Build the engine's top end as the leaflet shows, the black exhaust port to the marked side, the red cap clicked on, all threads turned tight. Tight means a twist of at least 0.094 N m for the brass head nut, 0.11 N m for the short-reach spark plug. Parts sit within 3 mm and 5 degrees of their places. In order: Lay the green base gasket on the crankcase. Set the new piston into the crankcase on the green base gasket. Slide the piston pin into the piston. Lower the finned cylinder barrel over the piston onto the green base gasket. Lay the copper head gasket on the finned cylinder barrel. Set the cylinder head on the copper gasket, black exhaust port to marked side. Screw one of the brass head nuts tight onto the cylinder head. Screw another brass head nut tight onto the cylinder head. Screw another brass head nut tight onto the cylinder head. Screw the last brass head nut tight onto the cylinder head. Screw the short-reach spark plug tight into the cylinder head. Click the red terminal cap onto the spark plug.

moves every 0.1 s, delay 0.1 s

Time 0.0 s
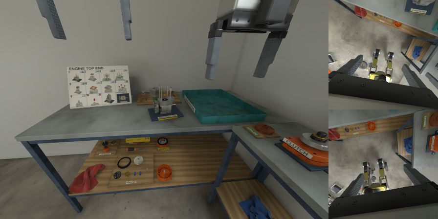C527 R540517312500600500599500516110e594487270 L469499313500600500599500516110e436479259 E490527

hold
R500499500 L500499500
R500495500e500495500 L500495500e500495500
R500490500e500489500 L500490500e500489500
R500485500e500484500 L500485500e499484500
R500481500e500481500 L500481500e500481500
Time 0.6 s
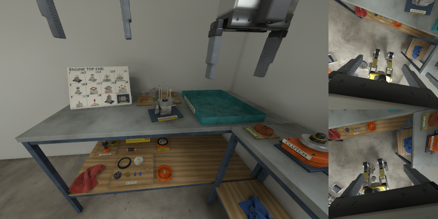C527 R541517312500600500599500516110e594487270 L469499313500600500599500516110e436479259 E490527

R500476500e499479500 L500476500e502480501
R500474500e498479500 L500474500e507478499
R500477500e499479500 L500477500e504478498
R500481500e500480500 L500480500e499480500
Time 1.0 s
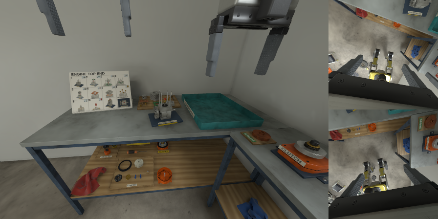C527 R541516312500600500599500516110e594486270 L469498313500600500599500516110e437479259 E490527

R500481500e500480500 L500481500e498480501
R500480500e500480500 L500480500e500480500
R500479500e500480500 L500479500e502479499
R500481500e500480500 L500480500e500480500
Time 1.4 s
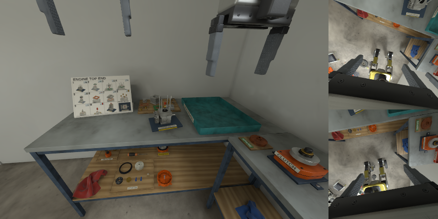C527 R541516312500600500599500516110e594486270 L469498313500600500599500516110e437479259 E490527

R500481500e500480500 L500480500e500480500
R500481500e501480500 L500481500e498480501
R500479500e500480500 L500480500e499480501
R500479500e500480500 L500480500e501479499
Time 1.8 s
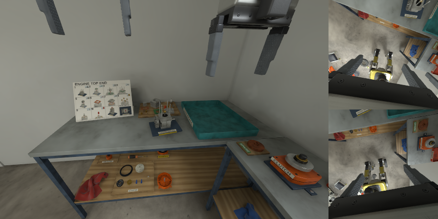C527 R540516312500600500599500516110e594486270 L469498313500600500599500516110e437479259 E490527

R500479500e500480500 L500479500e502479499
R500480500e500480500 L500479500e500480500
R500481500e500480500 L500480500e498480501
R500481500e500479500 L500481500e499480501
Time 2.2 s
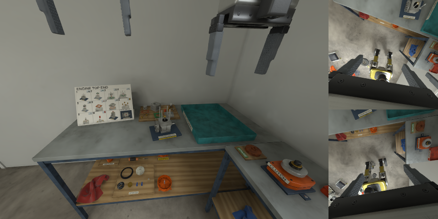C527 R540516312500600500599500516110e594486270 L469498313500600500599500516110e438478259 E490527

R500480500e500480500 L500481500e499480500
R500480500e500480500 L500480500e500480500
R500480500e500480500 L500480500e500480500
R500481500e501480500 L500481500e498481501
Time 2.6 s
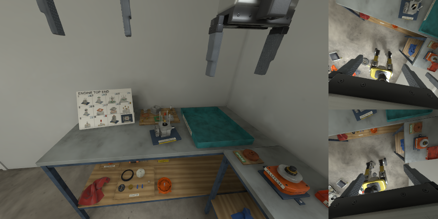C527 R540516312500600500599500516110e594486270 L469498313500600500599500516110e437479259 E490527

R500484500e502481500 L500484500e495481501
R500489500e502485500 L500489500e495484500
R500495500e501492500 L500495500e498491499
hold
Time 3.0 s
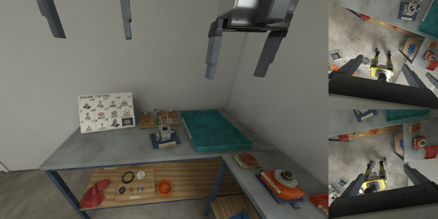C527 R540517312500600500599500516110e594487270 L469499313500600500599500516110e436479260 E490527

hold
hold
hold
L500499500 E507502
R500499500 E528507
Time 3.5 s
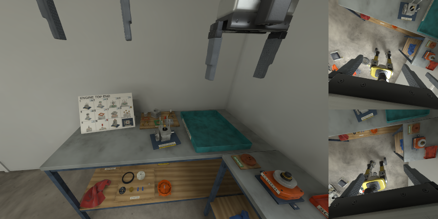C527 R541518311500600500599500515110e594487270 L469500313500600500599500516110e436479259 E490527

E559514
E593522
E620528
E637532
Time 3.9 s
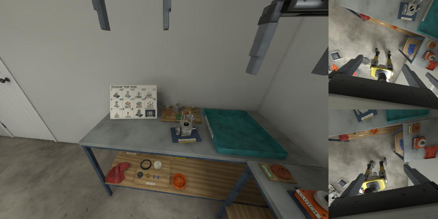C531 R562516298500600500599500488110e602485243 L494498319500600500599500488110e447477276 E506531

E641533
E632531
E611526
E581519
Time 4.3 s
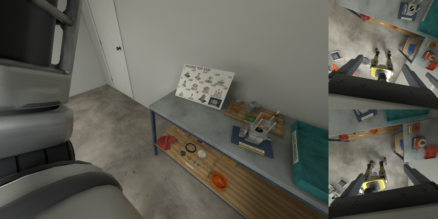C539 R590513252500600500575500434110e593482184 L546495307500600500575500434110e483474299 E540539

hold
hold
hold
hold
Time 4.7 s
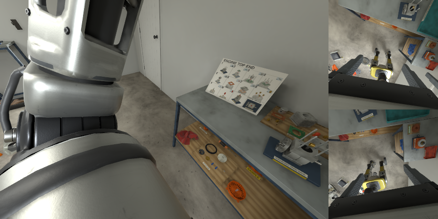C542 R593512232500600500560500420110e581481165 L562494296500600500560500420110e499473301 E553542

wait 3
B501500501
B508500504
B520500510
B533501517
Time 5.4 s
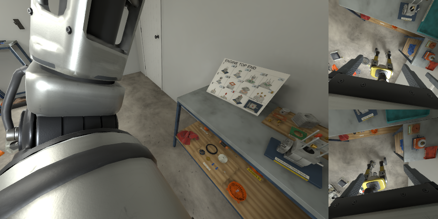C542 R593512232500600500559500420110e582481166 L562494296500600500559500420110e499473301 E553542

B544501523
B553501527
B559501530
B562502532
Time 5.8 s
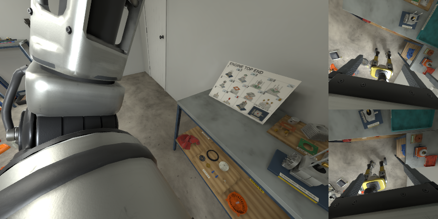C542 R593512232500600500559500420110e581481165 L562494296500600500559500420110e499473301 E553542

B562502532
L499500501 B560502531
R499500500 B556502529
B549501526
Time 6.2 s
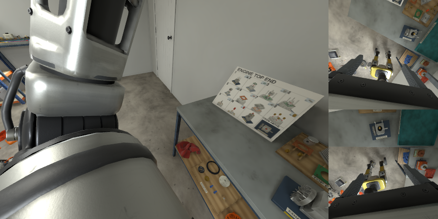C542 R593512232500600500559500420110e581481165 L562494296500600500559500420110e499473301 E553542

B540501521
B529501516
L499499498 B517500509
hold
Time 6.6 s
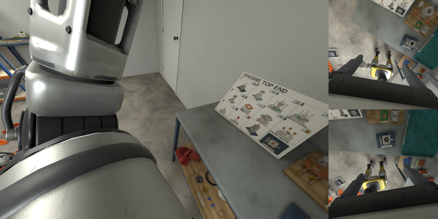C542 R593512232500600500559500420110e581481165 L562494296500600500560500420110e499473301 E553542

B500500495
L498499498 B499500487
B500500478
B501500471
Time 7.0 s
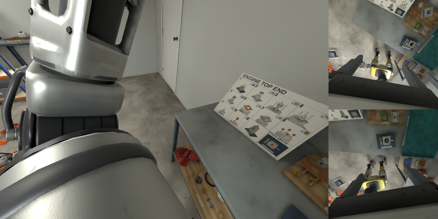C542 R593512232500600500559500420110e581481165 L562494296500600500559500420110e499473301 E553542

R501500499 L501500499 B501500463
B500500456
B500500450
R500500499 B500500444
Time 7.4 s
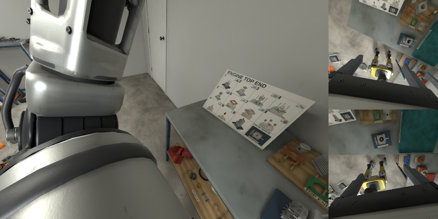C542 R593512232500600500559500420110e581481165 L562494296500600500559500420110e499473301 E553542

L501500500 B500500438
R500500499 B500500432
B500500428
B500500425
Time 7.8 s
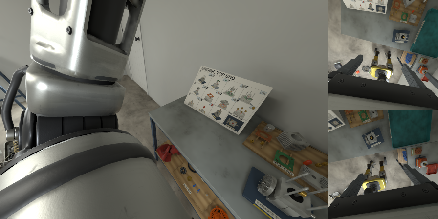C542 R593512232500600500559500420110e581481165 L562494296500600500559500420110e499473301 E553542

B500500423
B500500420
B500500419
L500500499 B500500419
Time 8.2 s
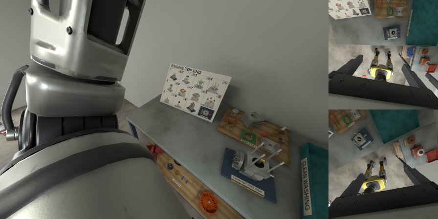C542 R593512232500600500559500420110e581481165 L562494296500600500559500420110e499473301 E553542

B500500419
B500500420
L500500500 B500500423
B500500426
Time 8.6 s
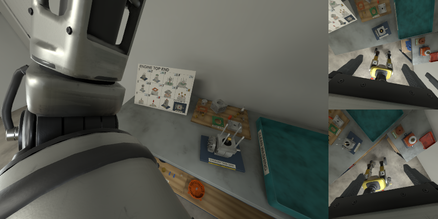C542 R593512232500600500559500420110e579481162 L562494296500600500559500420110e501473300 E553542

B500500429
B500500433
B500500439
B500500445
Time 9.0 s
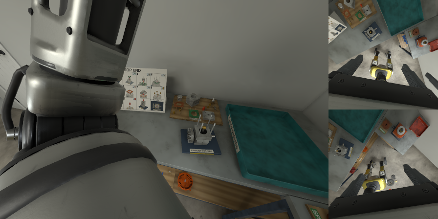C542 R593512232500600500559500420110e581481165 L562494296500600500559500420110e499473301 E553542

B500500451
L499500501 B500500457
R500500501 B500500464
B500500472
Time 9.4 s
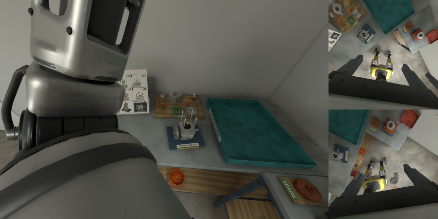C542 R593512232500600500559500420110e581481165 L562494296500600500559500420110e499473301 E553542

B500500480
B500500488
R500500501 L499500501 B502500496
B510500500
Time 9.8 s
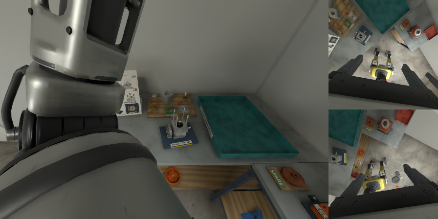C542 R593512232500600500559500420110e581481165 L562494296500600500559500420110e499473301 E553542

B521500500
B527500500
B522500500
hold
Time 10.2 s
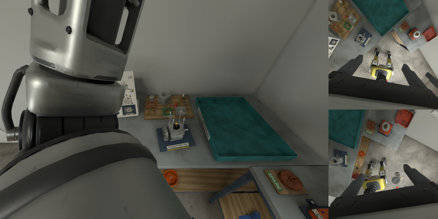C542 R593512232500600500559500420110e581481165 L562494296500600500559500420110e499473301 E553542

hold
hold
hold
hold
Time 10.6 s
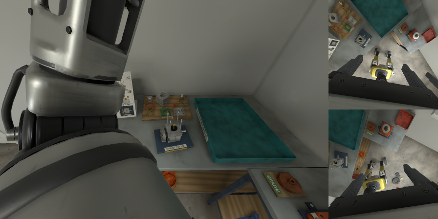C542 R593512232500600500559500420110e582481166 L562494296500600500559500420110e499473301 E553542

hold
hold
hold
hold
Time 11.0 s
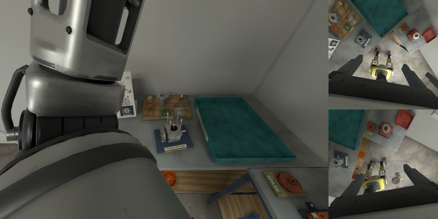C542 R593512232500600500559500420110e581481165 L562494296500600500559500420110e499473301 E553542

L496500509500493500500
L489501519500487500500
L483510530500486500500e480504524
L479519538500488500500
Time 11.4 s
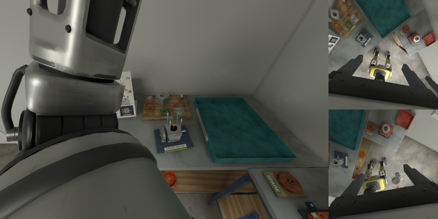C542 R593512232500600500559500420110e581481165 L559494302500600500569500428110e494474307 E553542

L477525542500490500500
L477527541500492500500
L478527540500492500500e472511525
L478527540500491500500e473512521
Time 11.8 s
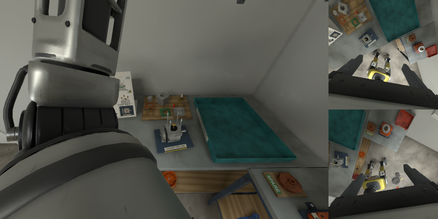C542 R593512232500600500559500420110e581481165 L550504318500600500578500437110e484477317 E553542

L478528540500490500500e476517524
L478528540500489500500e478522526
L478528540500489500500e479521521
L478529540500489501500e480519516
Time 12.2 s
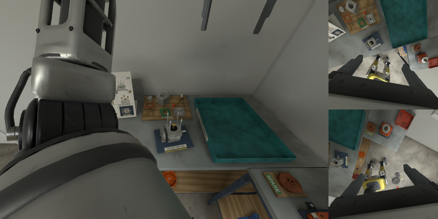C542 R593512232500600500559500420110e581481165 L541517336501600500587499450110e473485328 E553542

L478528540501489501500e481518514
L478528540501489500500e482522516
L478528540500489500500e484525516
L478528540500489500500
